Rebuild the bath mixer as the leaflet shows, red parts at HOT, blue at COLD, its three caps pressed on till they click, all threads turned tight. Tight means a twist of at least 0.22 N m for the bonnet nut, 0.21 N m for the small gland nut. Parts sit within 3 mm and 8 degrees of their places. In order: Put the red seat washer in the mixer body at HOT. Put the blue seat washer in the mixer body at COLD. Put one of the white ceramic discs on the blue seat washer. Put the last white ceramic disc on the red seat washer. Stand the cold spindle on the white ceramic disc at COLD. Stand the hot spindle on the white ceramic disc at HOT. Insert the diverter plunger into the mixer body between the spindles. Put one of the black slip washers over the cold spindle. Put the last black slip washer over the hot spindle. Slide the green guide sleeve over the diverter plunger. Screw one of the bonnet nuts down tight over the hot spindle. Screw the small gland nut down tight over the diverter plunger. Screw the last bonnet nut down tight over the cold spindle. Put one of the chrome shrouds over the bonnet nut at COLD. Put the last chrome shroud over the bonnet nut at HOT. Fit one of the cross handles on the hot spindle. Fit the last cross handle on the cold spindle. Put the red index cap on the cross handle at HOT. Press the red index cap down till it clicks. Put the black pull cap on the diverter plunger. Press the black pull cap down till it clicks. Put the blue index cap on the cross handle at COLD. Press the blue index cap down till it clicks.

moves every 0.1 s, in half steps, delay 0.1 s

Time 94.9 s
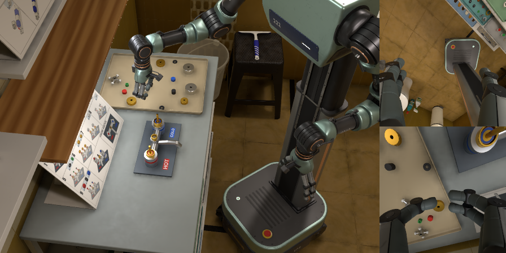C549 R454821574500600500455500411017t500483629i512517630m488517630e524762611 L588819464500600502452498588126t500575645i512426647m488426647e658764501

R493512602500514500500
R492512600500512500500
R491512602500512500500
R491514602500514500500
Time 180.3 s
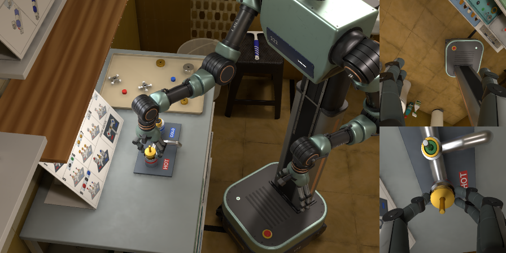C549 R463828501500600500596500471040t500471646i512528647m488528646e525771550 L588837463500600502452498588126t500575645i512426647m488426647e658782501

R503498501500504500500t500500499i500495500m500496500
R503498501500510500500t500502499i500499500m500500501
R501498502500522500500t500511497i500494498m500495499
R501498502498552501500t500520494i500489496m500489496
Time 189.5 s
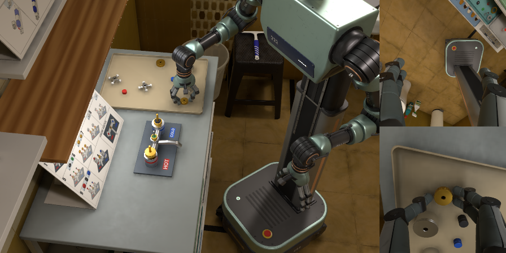C549 R493844581500600500401500486035t500473645i512525646m488525646e552777633 L588837464500600502452498588126t500575645i512426647m488426647e658782501

Rt500501500i500499500
Rt500505500i500495500m500495500
hold
hold
Rt500506500i500495500m500495500
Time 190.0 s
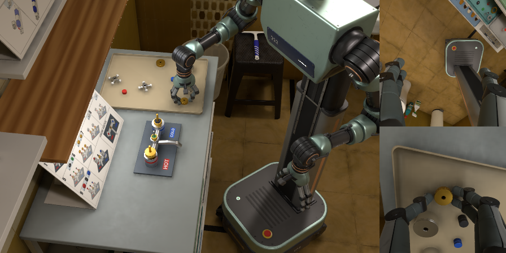C549 R493843581500600500401500486031t500474646i512524647m488522646e552777633 L588837464500600502452498588126t500575645i512426647m488426647e658782501

R500504500500500500500i500495500m500495500
Rt500506500i500495500m500495500
Rt500507499i500494500m500498500
Rt500502499i500494500m500501500
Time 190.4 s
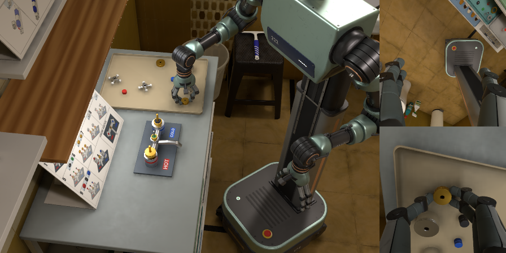C549 R494843581500600500401501486026t500475646i512520647m488518647e552777633 L588837464500600502452498588126t500575645i512426647m488426647e658782501

Rt500505498i500497499m500497499
Rt500509497i500495498m500494498
Rt500514496i500493497m500492497
Rm500493498
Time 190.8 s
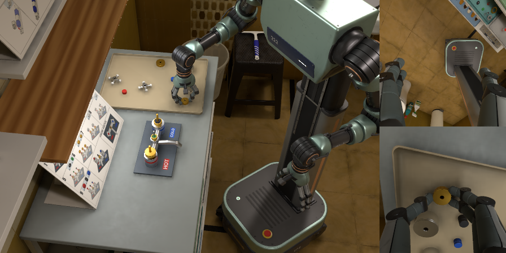C549 R493843581500600500401500486024t500476646i512518646m488517646e552777633 L588837464500600502452498588126t500575645i512426647m488426647e658782501

Rt500512497
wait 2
R498496501
R499486498
R501468487
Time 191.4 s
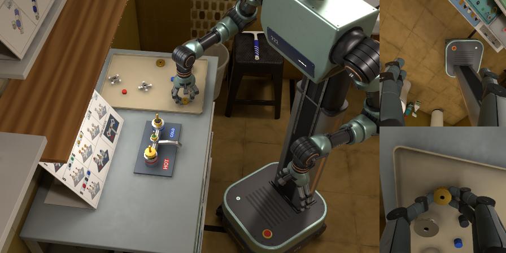C549 R493843581500600500401500486023t500477646i512518646m488517647e552777634 L588837464500600502452498588126t500575645i512426647m488426647e658782501

R501454470500496500500
R498450441500478500500
R492454415500458500500
R485456403500438500500
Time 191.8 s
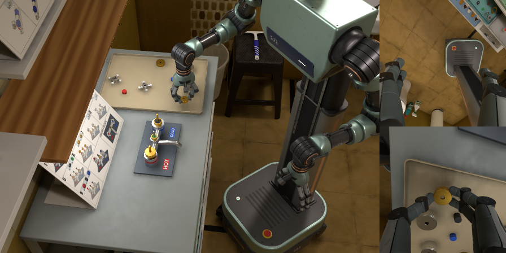C549 R493835575500600500402500479023t500477646i512519646m488517647e551780628 L588837464500600502452498588126t500575645i512426647m488426647e658782501

R478460401500424500500
R469462405500418500500
R464464409500416500500
R459466411500416500500m500492497
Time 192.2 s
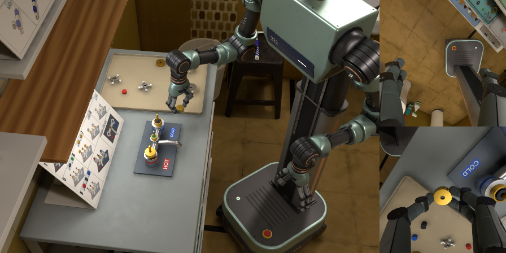C549 R488827553500600500426500432023t500477646i512519646m488517647e550790598 L588837463500600502452498588126t500575645i512426647m488426647e658782501

R452466411500414500500
R446468416501416502500
R443470419501416502500
R443476432500416500500
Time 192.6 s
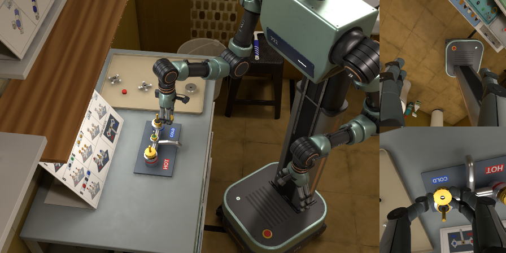C549 R477820534501600500480501402023t500477646i512519646m488517647e540787574 L588837464500600502452498588126t500575645i512426647m488426647e658782501

R450482449498418501500
R461492466498428501500
R475500480498446501500
R491500493498470501500
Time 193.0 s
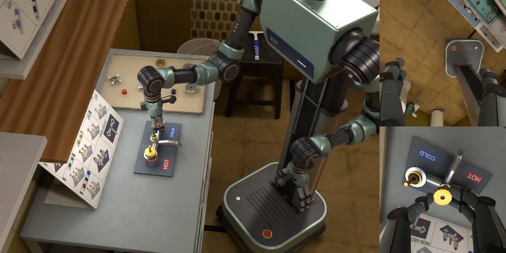C549 R466816522501600501538500407023t500477646i512519646m488517647e530780563 L588837463500600502452498588126t500575645i512426647m488426647e658782501

R498498501
hold
R503498501501500502500
hold
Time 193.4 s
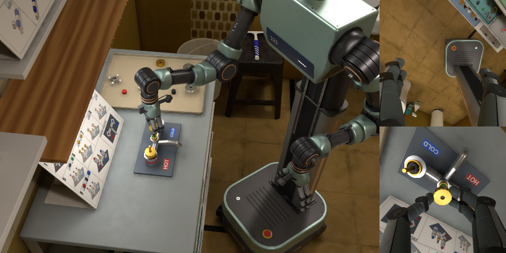C549 R465817520500600500550500413023t500477646i512519646m488517647e529779562 L588837464500600502452498588126t500575645i512426647m488426647e658782501

R503498501500500500500
R501498502
R501500502
R502502499
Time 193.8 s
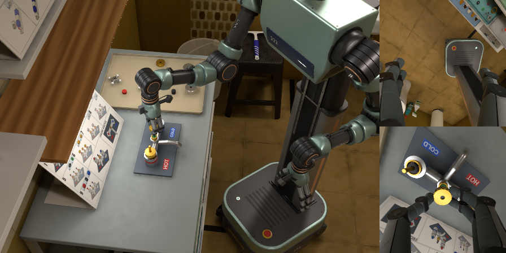C549 R465817520500600500550500414023t500477646i512519646m488517647e529779562 L588837464500600502452498588126t500575645i512426647m488426647e658782501

R502506499
R502508499
R503510501
R503512501
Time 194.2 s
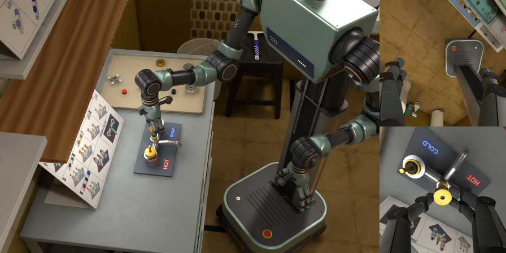C549 R465818520500600500550500413023t500477646i512519646m488517647e529779562 L588837464500600502452498588126t500575645i512426647m488426647e658782501

R501510502
R501506502
R501504502
R503504501
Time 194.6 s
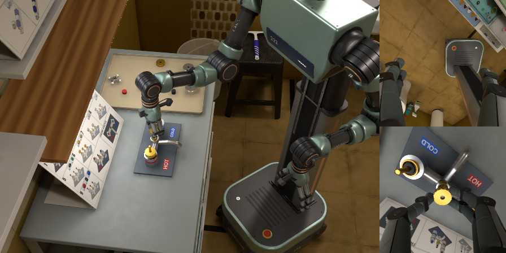C549 R465821520500600500550500413023t500477646i512519646m488517646e529780563 L588837464500600502452498588126t500575645i512426647m488426647e658782501

hold
hold
hold
R501506502
R501514502
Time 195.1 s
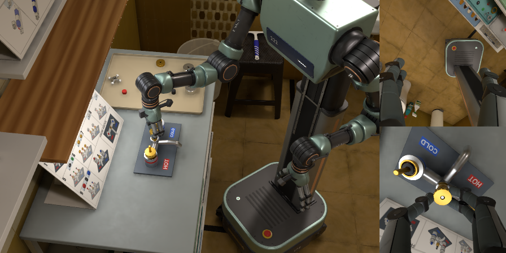C549 R465822520500600500550500413023t500477646i512519646m488517647e530780563 L588837464500600502452498588126t500575645i512426647m488426647e658782501

R501518502
R503518501
R503514501
R503506501
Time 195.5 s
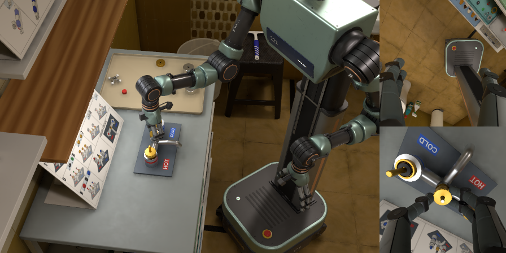C549 R465826520500600500550500413023t500477646i512519646m488517646e530780563 L588837464500600502452498588126t500575645i512426647m488426647e658782501

hold
R501498502
hold
hold
R503498501500510500500t500518494i500487496m500486495
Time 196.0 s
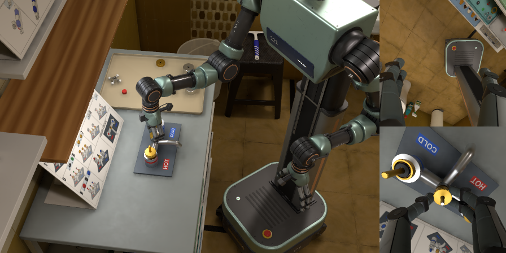C549 R465827520500600500550500413023t500477646i512518646m488517646e530780563 L588837464500600502452498588126t500575645i512426647m488426647e658782501

R503498501500524500500t500527488i500480492m500478491
R503498501500556500500t500529486i500478491m500476489
R503498501500590500500t500527487i500480492m500477490
R503498501500604500500t500521492i500486495m500482493
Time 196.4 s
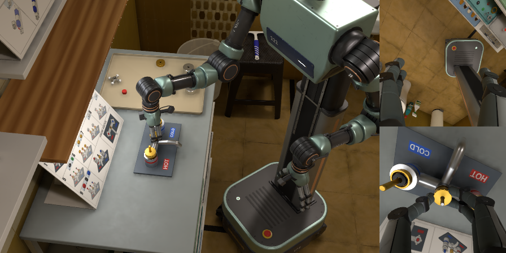C549 R465827520501600500521500402021t500478645i512517646m488517646e530780563 L588837464500600502452498588126t500575645i512426647m488426647e658782501

R503498501500606500500
R503498501500606500500
R503498501500608500500t500521491
R503498501500608500500
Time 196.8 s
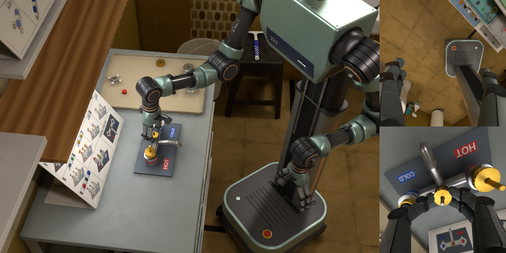C549 R465827520501600500438500422022t500478646i512517646m488517646e530780564 L588837464500600502452498588126t500575645i512426647m488426647e658782501

R503498501500608500500
R503500501500606500500
R503498501501608502500
R503498501501608502500
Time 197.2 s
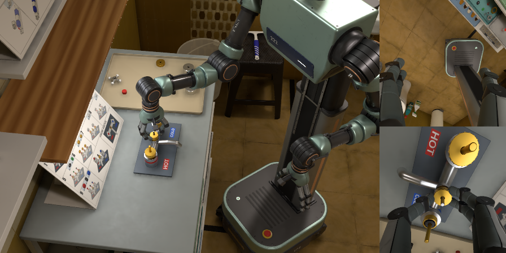C549 R465827520501600500402500481022t500478645i512517646m488517646e530780564 L588837464500600502452498588126t500575645i512426647m488426647e658782501

R503500501500604500500t500522491i500484494m500480492
R503498501498604501500t500524490i500483493m500479491
R503498501498606501500t500525489i500482493m500478490
R503500501500608500500t500526488i500481492m500477490
